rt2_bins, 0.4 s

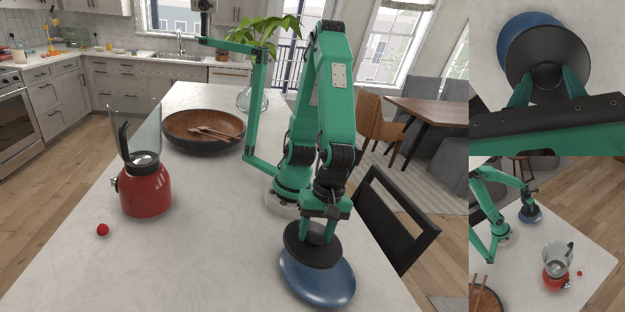R 198 180 129, 8 7 -99, 67 -74 0, 51. Camera 664 297 585, -65 -57 -50, -69 72 9

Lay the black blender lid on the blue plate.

0 124 139 92 130 127 137 167
